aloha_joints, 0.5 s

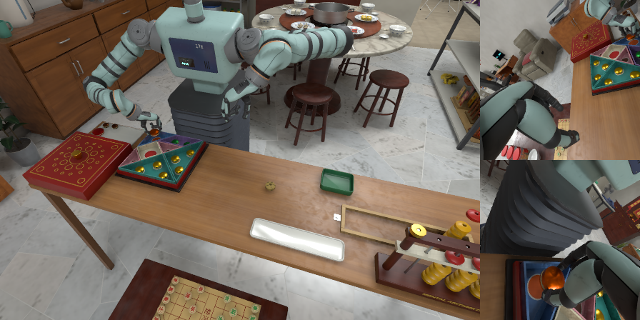R joints 44 46 -41 119 -123 111 77, 329 -115 59, 0 0 -100, -71 71 0, 20, tips 13 17 104, 13 62 106, 5 37 55. L joints 70 100 -42 113 140 -74 1, 457 294 302, 0 0 -100, -61 80 0, 23, tips 13 -14 104, 12 -65 105, 5 -36 62. Torso joints 198. Base. Camera 1030 500 727, -68 -23 -70, -32 95 -1
[1.214, 1.746, -0.742, 1.974, 2.445, -1.286, 0.022, 0.29, 0.013, -0.014, 0.104, 0.012, -0.065, 0.105, 0.005, -0.036, 0.062, 0.765, 0.802, -0.709, 2.069, -2.141, 1.930, 1.350, 0.25, 0.013, 0.017, 0.104, 0.013, 0.062, 0.106, 0.005, 0.037, 0.055, 0.198, 0.000, 0.000, 0.000]

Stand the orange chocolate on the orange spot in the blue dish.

[1.214, 1.746, -0.742, 1.974, 2.446, -1.286, 0.022, 0.29, 0.013, -0.014, 0.104, 0.012, -0.065, 0.105, 0.005, -0.036, 0.062, 0.742, 0.792, -0.739, 2.030, -2.161, 1.894, 1.320, 0.06, 0.013, 0.023, 0.104, 0.014, 0.056, 0.105, 0.005, 0.038, 0.055, 0.198, 0.000, 0.000, 0.000]
